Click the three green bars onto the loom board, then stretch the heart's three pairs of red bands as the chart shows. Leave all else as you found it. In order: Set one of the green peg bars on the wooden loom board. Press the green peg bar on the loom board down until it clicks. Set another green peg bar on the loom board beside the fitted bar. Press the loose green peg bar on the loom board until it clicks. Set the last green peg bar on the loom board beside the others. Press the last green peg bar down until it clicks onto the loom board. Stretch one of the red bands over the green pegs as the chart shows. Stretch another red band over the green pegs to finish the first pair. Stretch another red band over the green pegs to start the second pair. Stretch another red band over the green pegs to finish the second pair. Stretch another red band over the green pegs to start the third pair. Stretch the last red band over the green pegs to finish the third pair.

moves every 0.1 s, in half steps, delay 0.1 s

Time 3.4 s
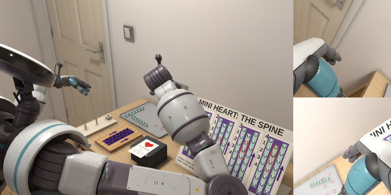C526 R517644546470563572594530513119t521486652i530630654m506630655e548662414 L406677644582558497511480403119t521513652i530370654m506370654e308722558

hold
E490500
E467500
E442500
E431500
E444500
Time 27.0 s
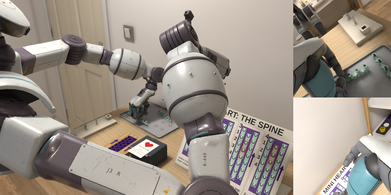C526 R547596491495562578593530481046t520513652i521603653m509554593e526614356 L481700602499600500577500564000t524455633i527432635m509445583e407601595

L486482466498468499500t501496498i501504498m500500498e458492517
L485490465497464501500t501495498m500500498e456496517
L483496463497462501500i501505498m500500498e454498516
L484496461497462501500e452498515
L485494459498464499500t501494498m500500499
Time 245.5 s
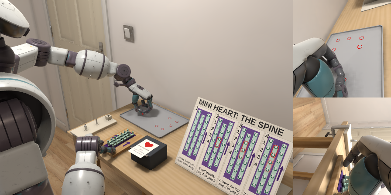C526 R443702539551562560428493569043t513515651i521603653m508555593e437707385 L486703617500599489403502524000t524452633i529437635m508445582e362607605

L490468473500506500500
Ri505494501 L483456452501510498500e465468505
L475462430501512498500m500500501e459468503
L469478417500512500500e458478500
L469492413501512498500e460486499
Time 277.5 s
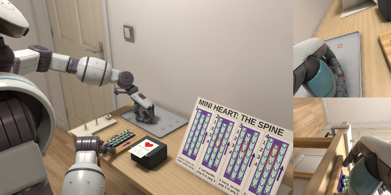C526 R443702539551562560428493569043t513515651i521603653m508555593e437706385 L487709601498599490409503541000t524454633i528433635m509446593e363614604

Lt500499500i500501499
Lt501491497i501506496m500500497
Lt502485493i503512492m500501496
Lt502482491i503514491
Ri505496501 Lt502483491i503514491m500500496
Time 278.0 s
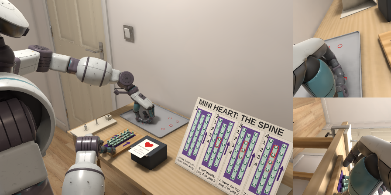C526 R443702539551562560428493569043t513515651i521603653m508555593e437706385 L488709601498599490409503541000t525453632i528438634m509446591e363614604

Lt502483491i503514491m500500496
Lt502483491m500500496
Lt502482491m500500496
L501502503t502483491i503514491m500500496
Ri505496500 L503498503t501487494i502511494m500500496
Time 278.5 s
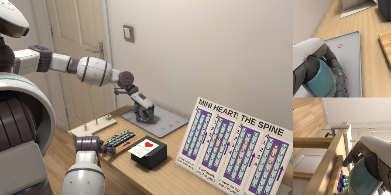C526 R443702539551562560428493569043t513515651i521603653m508555593e438706385 L488709601498599490409503541000t525453633i528438634m509446585e363614604

L504490501t501490496i502508496m500500496
L504480501t500492497i501506497m500499497
L501474503t499493497i499505497
Rt511501501 L501480503t499494497i497504497m500498499
Lt500495498
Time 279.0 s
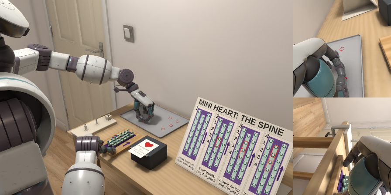C526 R443702539551562560428493569043t513515651i521603653m508555593e437706385 L488705601498599490409503541000t525452634i529437635m509445579e362613604

Lt501496498i501504498
Lm500500501
Li500503498m500501502
L500502500t500497498m500501503
Ri505495501 L494484487m500501503
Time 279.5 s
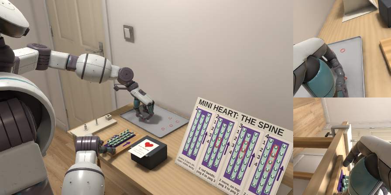C526 R443702539551562560428493569043t513515651i521603653m508555593e437706385 L488704601498599490409503541000t524452634i528437635m509445580e362612604

L484462471500504500500m500500503
L472456452500506500500t501497499e462468506
L463466434500506500500m500500502e456470504
L458482426501506498500e451480500
Rt511501500 L456494424501506498500e454488499
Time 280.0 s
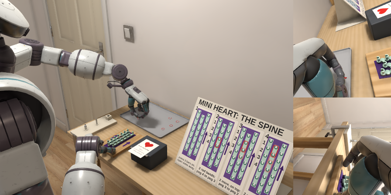C526 R443702539551562560428493569043t513515651i521603653m508555593e437707385 L481694588499600491410503544000t524452633i528437635m509445584e354606605

L455504421499508497500e458492498
L456504419499508497500m500500501
Rt512501501 L456502424501506498500
L458504426501506498500
L467504442
